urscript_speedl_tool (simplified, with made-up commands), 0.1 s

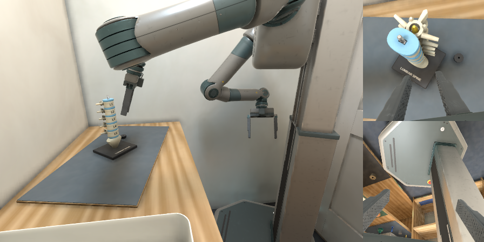R 462 425 981, -10 85 -52, 92 -12 -37, 128. L -253 203 779, -32 95 -4, -11 0 99, 48. Base. Camera 1192, -1 31 95, 100 2 0

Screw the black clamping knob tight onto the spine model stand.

right: speedl(in_tool([0.000, 0.000, 0.000, 0.00, 0.00, 0.00]), a=5)
right: rq_move(0)
left: speedl(in_tool([-0.016, 0.088, 0.080, 0.23, -0.27, -0.62]), a=5)
left: rq_move(160)
set_base([0.000, 0.000, 0.00])
